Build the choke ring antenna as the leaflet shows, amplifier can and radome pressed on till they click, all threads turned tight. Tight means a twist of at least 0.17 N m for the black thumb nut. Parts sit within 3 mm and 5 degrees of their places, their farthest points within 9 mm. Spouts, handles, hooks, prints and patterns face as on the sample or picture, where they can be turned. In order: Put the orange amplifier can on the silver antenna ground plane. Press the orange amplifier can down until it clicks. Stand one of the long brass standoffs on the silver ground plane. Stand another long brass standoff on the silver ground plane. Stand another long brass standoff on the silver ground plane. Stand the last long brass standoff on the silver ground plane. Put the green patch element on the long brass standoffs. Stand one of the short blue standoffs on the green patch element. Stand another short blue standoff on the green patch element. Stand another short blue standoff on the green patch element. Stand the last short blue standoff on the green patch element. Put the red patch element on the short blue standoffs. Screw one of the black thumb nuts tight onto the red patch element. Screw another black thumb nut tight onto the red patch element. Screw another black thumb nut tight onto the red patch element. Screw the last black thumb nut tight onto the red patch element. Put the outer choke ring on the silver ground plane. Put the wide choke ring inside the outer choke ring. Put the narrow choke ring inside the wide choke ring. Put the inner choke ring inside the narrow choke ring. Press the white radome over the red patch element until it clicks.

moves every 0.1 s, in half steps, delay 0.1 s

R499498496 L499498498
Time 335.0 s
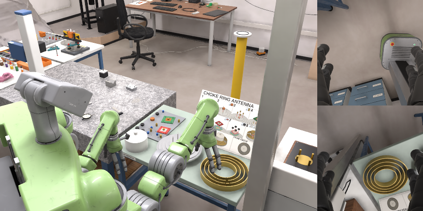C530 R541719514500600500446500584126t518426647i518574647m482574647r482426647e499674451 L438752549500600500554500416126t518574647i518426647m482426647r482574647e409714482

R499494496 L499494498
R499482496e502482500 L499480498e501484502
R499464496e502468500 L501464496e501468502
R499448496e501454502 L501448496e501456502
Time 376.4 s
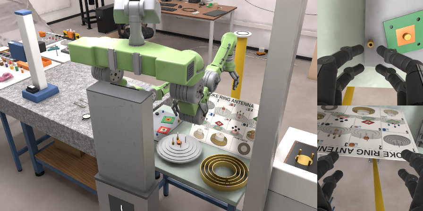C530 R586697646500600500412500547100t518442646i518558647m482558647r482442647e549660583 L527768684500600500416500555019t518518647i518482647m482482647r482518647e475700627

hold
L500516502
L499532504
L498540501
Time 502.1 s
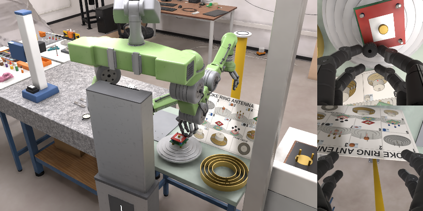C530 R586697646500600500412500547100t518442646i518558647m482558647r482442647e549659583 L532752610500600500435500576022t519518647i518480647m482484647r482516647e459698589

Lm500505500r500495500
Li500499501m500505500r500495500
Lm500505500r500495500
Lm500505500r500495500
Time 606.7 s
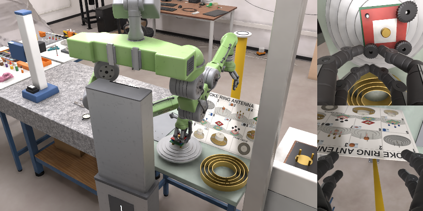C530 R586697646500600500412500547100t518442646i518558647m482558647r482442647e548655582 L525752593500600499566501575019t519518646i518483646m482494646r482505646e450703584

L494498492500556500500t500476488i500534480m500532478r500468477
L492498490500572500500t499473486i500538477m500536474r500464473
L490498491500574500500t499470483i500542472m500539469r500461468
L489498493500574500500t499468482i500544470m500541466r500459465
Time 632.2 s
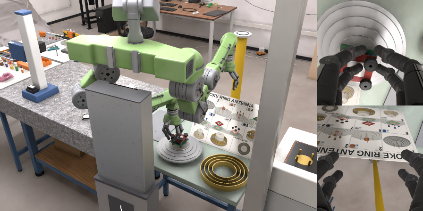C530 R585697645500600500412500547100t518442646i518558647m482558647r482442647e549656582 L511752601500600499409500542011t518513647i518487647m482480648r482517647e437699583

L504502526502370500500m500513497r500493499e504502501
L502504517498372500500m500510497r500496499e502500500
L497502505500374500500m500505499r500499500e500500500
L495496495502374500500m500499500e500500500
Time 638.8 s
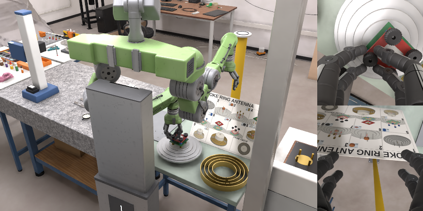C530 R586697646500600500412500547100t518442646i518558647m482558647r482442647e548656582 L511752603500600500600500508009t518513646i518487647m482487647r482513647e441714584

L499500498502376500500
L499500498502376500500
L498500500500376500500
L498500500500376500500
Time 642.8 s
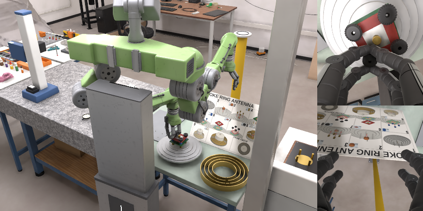C530 R586697646500600500412500547100t518442646i518558647m482558647r482442647e548656582 L511752603500600500536500407000t519505646i518494647m482495646r482505646e437697583

L499498498500624500500t500480489i500530481m500528482r500471482
L498498500500622500500t500479487i500533478m500531479r500469479
L498498500500624500500t500478486i500534477m500532478r500468478
L499498498500624500500
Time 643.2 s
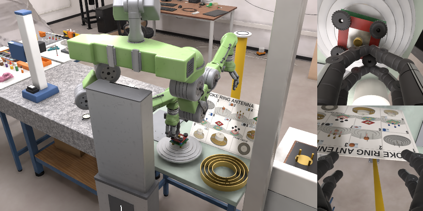C530 R586697646500600500412500547100t518442646i518558647m482558647r482442647e548656582 L511752603500600500462500408000t519504646i518494647m482495646r482505646e438702583

Re502500500 L499498498500624500500e506524501
L499498498500622500500
L500500498500624500500
L500500498500624500500
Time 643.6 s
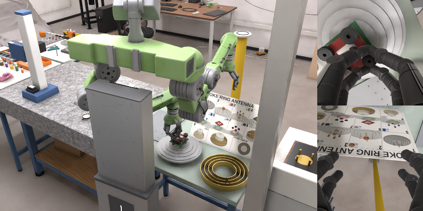C530 R586697646500600500412500547100t518442646i518558647m482558647r482442647e548656582 L511752603500600500405500469000t519502645i518496646m482495646r482505646e439706583

L500498498500624500500
L499498498500624500500m500530480r500469480
L499498498500624500500t499480488
L499500498500622500500r500469479
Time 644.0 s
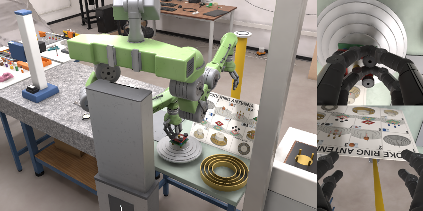C530 R586697646500600500412500547100t518442646i518558647m482558647r482442647e548656582 L511752603500600500415500553000t519502644i518495646m482497645r482504645e439710583

L499500498500622500500e504508501
L499498498500622500500
L499498498500624500500t500481488e504498501
L499500498500624500500
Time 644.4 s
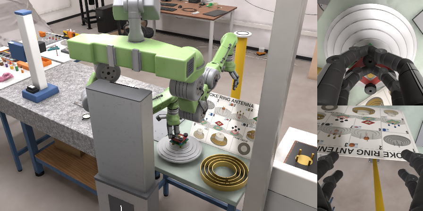C530 R586697646500600500412500547100t518442646i518558647m482558647r482442647e548656582 L511752603500600500496500600000t518501644i518494647m482498645r482505646e440712584

L499500498500624500500
L499500498500624500500i500535476
L499498498500624500500
L499498498500624500500
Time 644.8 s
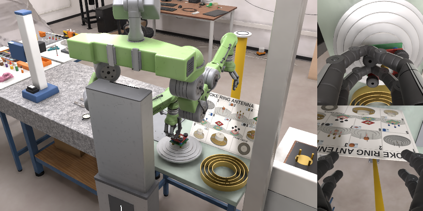C530 R586697646500600500412500547100t518442646i518558647m482558647r482442647e548655582 L511752603500600499575501567000t519500644i518494647m482497645r482506646e441713584

L499498498500622498500m500530479
L499498498500622498500
L499500498500624500500i500536475
L499500498500624500500
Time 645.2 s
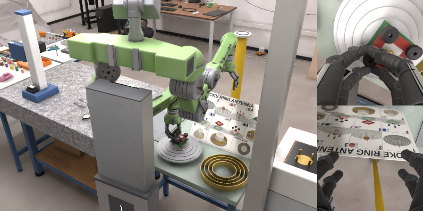C530 R586697646500600500412500547100t518442646i518558647m482558647r482442647e548655582 L511752603500600500600500497000t519500644i518492648m482497645r482506646e442716584

L499498498500598500500
L499498498500550500500t499483490i500536476m500529481r500468479
L499500498500514500500t499485491i500533478m500527483r500470481
Lt499489494i500528483m500522487r500475486
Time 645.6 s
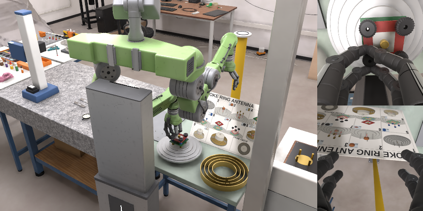C530 R586697646500600500412500547100t518442646i518558647m482558647r482442647e548655582 L511752603499600500577500436000t519500644i518492648m482497645r482506646e442717584

Lt500488493i500530482m500523486r500474484
Lt500490494i500527484m500521488r500476486
L498498500500496500500t500498498i500515491m500509494r500488493
L498498500500470500500t499509502i500500497m500496500r500502499
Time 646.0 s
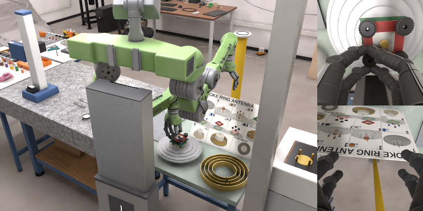C530 R586697646500600500412500547100t518442646i518558647m482558647r482442647e548655582 L511752603500600500577500436000t519501644i518492648m482496646r482506647e442717584

L499500498500426500500t499512503i500495499m500491501r500507500
L499500498502390500500e488470497
L497498497502376500500i500495500m500494501e486458497
L496498499500376498500i500497500
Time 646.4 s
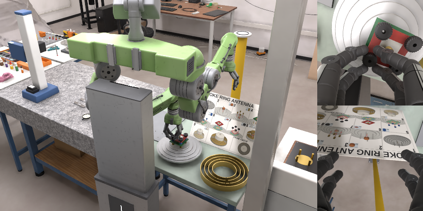C530 R586697646500600500412500547100t518442646i518558647m482558647r482442647e548655582 L512752603499600500599501487008t518513646i518489647m482489646r482512646e441714584

L498500500500378498500
L498498500500376500500
L499498498500376500500
L499500498500376500500
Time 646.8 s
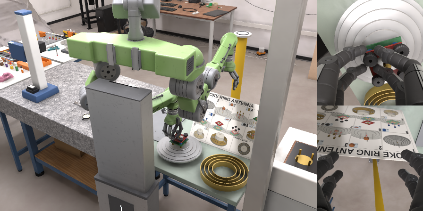C530 R586697646500600500412500547100t518442646i518558647m482558647r482442647e548655582 L511752603500600500580500559011t518513647i518487646m482487646r482513647e439708583

L498500500500376500500
L498500500500376500500r500504502
L500500500500374500500r500504502
L500500500500374500500
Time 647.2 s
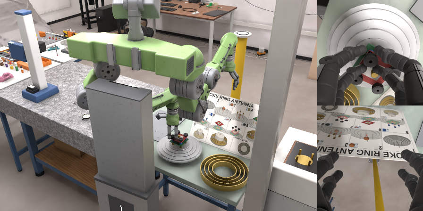C530 R586697646500600500412500547100t518442646i518558647m482558647r482442647e548655582 L511752603500600500495500600011t518513647i518487646m482487646r482513647e438704583

L498500500500376500500r500500499
L497498497500376500500r500500499
L499498498500376500500e500488500
L500498502500376500500
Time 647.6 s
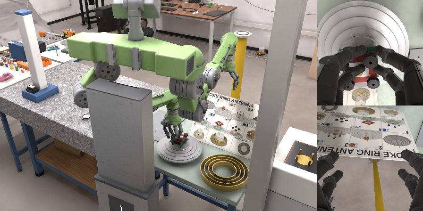C530 R586697646500600500412500547100t518442646i518558647m482558647r482442647e548655582 L511752602500600499420500560011t518513647i518487646m482483647r482514646e437699583

L502498511502372500500m500506499r500498500
L501502504500374500500e500494500
L500500500500374500500m500501500e500502500
L499498496500376500500e500504500
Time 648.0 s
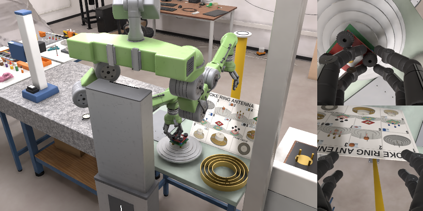C530 R586698646500600500412500547100t518442646i518558647m482558647r482442647e549655582 L512752604500600500403500476011t518513647i518487646m482488647r482514647e437697583

L497496495500376500500m500499500e500498500
L495500495500376500500e500502500
L496500499500376500500i500498501e500502500
L500502502500374500500e502502500
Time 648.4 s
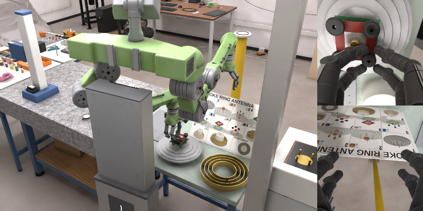C530 R585697646500600500412500547100t518442646i518558647m482558647r482442647e548655582 L511752603500600500457500410008t518513647i518489645m482487647r482513647e437697583

L501500502500376500500i500497502e502500500
L500500500500374500500i500499501e502500500
L499498498502376500500
L497498495502402500500i500501499
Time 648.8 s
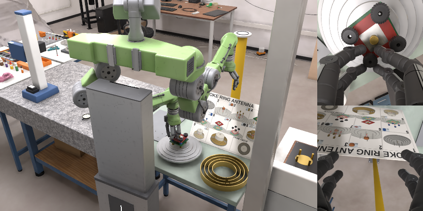C530 R586697646500600500412500547100t518442646i518558647m482558647r482442647e548655582 L512752604500600500542500409011t518513647i518486647m482487647r482513647e437697583

L497498497500448500500
L498498500
Lt501498499
Lt501498499
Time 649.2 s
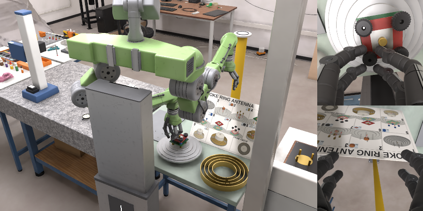C530 R585697646500600500412500547100t518442646i518558647m482558647r482442647e548655582 L511752603500600500570500428011t518515647i518487646m482487647r482513647e437695583

Lt501494499i500504500m500505500r500495500
hold
Lt500496500i500504500m500505500r500495500
Lt500496501i500505500m500505500r500495500
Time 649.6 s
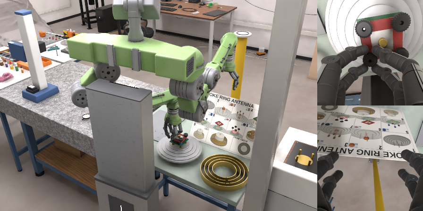C530 R586697646500600500412500547100t518442646i518558647m482558647r482442647e548655582 L511752603500600500570500428003t519509646i518490646m482490647r482510647e437695583

L499500498500502500500i500505500m500505500r500495500
Lt500496500i500505500
L499500498500506500500t500491496i500513494m500514494r500486494
L499500498500512500500t500484492i500522488m500523487r500477487
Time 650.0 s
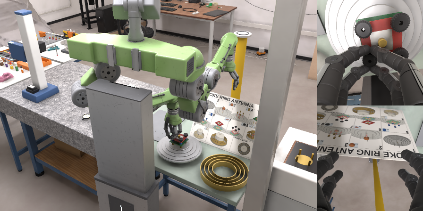C530 R586697646500600500412500547100t518442646i518558647m482558647r482442647e548655582 L511752603500600500569500428000t518506647i518493647m482493648r482507648e437695583

L499500498500540500500i500522488m500523487r500477487
Re501498502 L498498500500578500500t500482490i500525485m500526484r500474484e502520500
L498498500500608498500i500526485
L499498498500618498500t500482490i500527484m500528484r500472484
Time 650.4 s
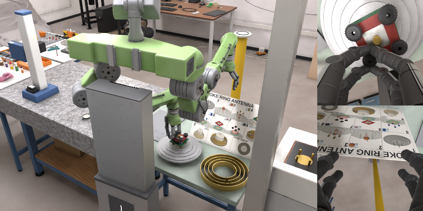C530 R586697646500600500412500547100t518442646i518558647m482558647r482442647e548655582 L511752603500600500537500407000t519504646i518494646m482495646r482505647e438697583

L499498498500620500500t500480488i500530481m500530481r500469481
L498498500500620500500t500478486i500533478m500533478r500467478
Re502500500 L498498500500620500500t500477485i500534477m500534476r500466476e506524501
L499500498500620500500
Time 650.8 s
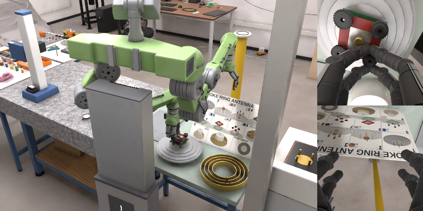C530 R586697646500600500412500547100t518442646i518558647m482558647r482442647e548655582 L511752603500600500455500411000t519504646i518494646m482495646r482505647e438701583

L499498498500620500500m500534477
L499498498500620500500
L499500498500620500500
Re502500500 L500498498500620500500e508524502
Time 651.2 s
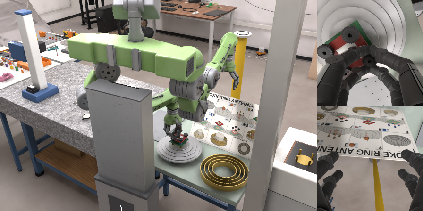C530 R586697646500600500412500547100t518442646i518558647m482558647r482442647e548655582 L511752603500600500403500474000t519504646i518494646m482495646r482505646e438705583

L499498498500620500500
L499498498500620500500
L499500498500620500500
L499500498500620500500
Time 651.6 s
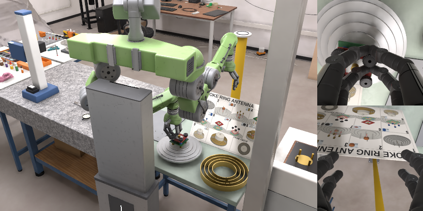C530 R586697646500600500412500547100t518442646i518558647m482558647r482442647e548655582 L511752603500600500411500546000t519504646i518494646m482495646r482505646e439709583

L499498498500620500500
L499498498500618500500e506506501
L499498498500620500500e504500501
L499498498500620500500e502498500
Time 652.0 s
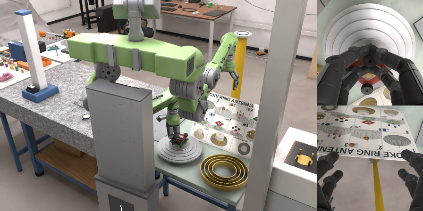C530 R586697646500600500412500547100t518442646i518558647m482558647r482442647e548655582 L511752603500600500486500599000t519504646i518494646m482495646r482505647e440712584

L499498498500620500500e502500500
L499498498500620500500e502500500
L499498498500620498500t499478486e500500500
L497498497500620498500
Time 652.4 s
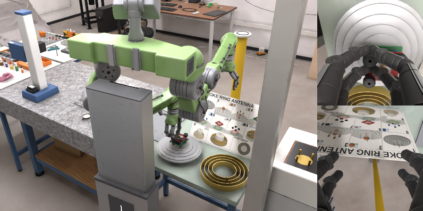C530 R586697646500600500412500547100t518442646i518558647m482558647r482442647e548655582 L511752603500600499565501576000t519504646i518494646m482495646r482505646e440712584

L497498497500618498500e500498500
L499500498502620500500
L499500498502620500500e502498500
L499498498500620500500
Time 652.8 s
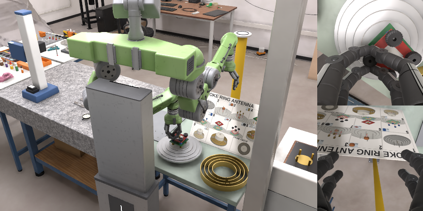C530 R586697646500600500412500547100t518442646i518558647m482558647r482442647e548655582 L511752603500600500600500502000t518504646i518494646m482495646r482505646e440712584

L499498498500596500500
L499498498500552500500
Lt500480488i500531480m500531480r500469480
Lt500483491i500527485m500527484r500473484
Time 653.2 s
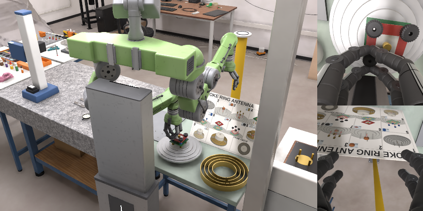C530 R586697646500600500412500547100t518442646i518558647m482558647r482442647e548655582 L511752603500600500587500450000t518504646i518494646m482495646r482505646e441713584

Lt500482489i500529482m500529482r500471482
Lt500484491i500525485m500525485r500474485
Li500525485r500475485
Lt500492495i500516491m500515491r500484491
Lt499508499i500497497m500497497r500503497
Lt499518501i500484500m500483500r500517500
Lt500518501i500483501m500482501r500518501
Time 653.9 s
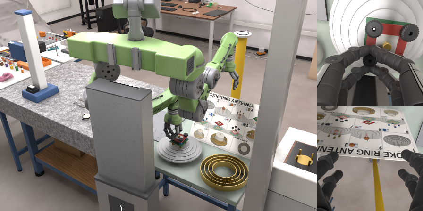C530 R586697646500600500412500547100t518442646i518558647m482558647r482442647e548655581 L511752603500600500587500450000t519506646i518494646m482494646r482506646e441713584

L498488500i500484502
L500480498500492498500t500512502i500493501
L503480497500456498500t500512502
L501490496500416500500m500499500r500501500
